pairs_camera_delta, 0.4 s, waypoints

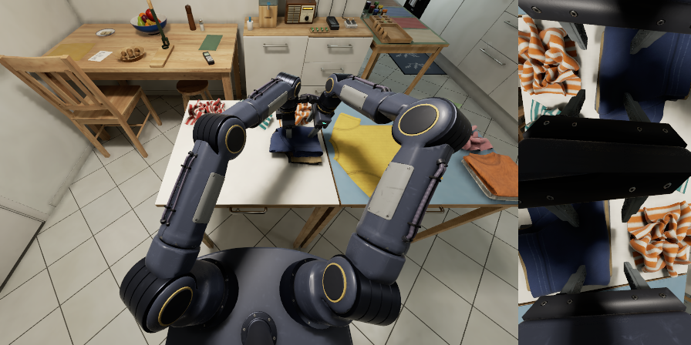R 215 -190 795, -17 37 91, 0 -93 37, 70. L 124 -190 796, 17 37 92, -1 93 -37, 70. Base. Head 0 56. Camera 1442, 0 -56 -83

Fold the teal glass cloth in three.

R: position x=+1 y=-14 z=-3 rotation rx=+0.5 ry=+0.0 rz=+0.0 | L: position x=+0 y=-14 z=-4 rotation rx=+0.3 ry=+0.2 rz=-0.2 | base forward=+0 left=+0 turn_left=+0.0
